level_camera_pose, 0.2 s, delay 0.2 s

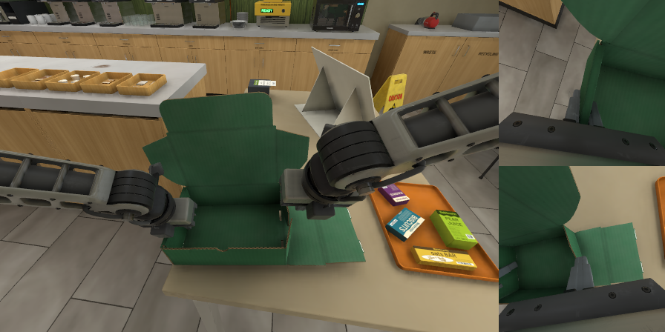R 102 329 275, -4 90 43, 100 4 1, 0. L -157 439 304, 12 92 37, 99 -11 -4, 9. Base. Head 0 40. Camera 1241, 0 64 77, 100 0 0
R526582319496590543600504501000 L461610326512592537599489496009 B500500500 E500500

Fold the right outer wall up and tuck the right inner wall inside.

R542577315489596525599511502000 L460610326522590537597478495000
